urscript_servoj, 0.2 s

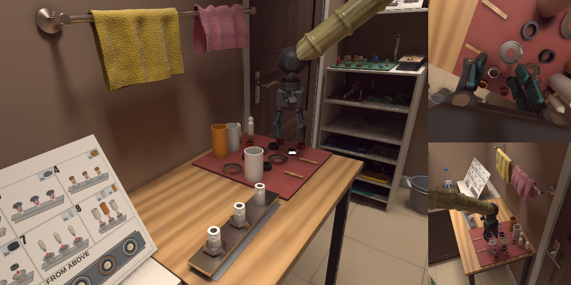R joints 151 23 9 105 -31 -52 101, 715 -315 945, 0 1 -100, 99 11 0, 58. Torso joints 500. Camera 444 556 1315, 50 -76 -41, -85 -53 -6
servoj([2.6371, 0.4023, 0.1563, 1.8379, -0.5465, -0.9014, 1.7690])
rq_move(122)
set_torso([0.500])

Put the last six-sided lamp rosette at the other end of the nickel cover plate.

servoj([2.6214, 0.4113, 0.0911, 1.8307, -0.5423, -0.8616, 1.8376])
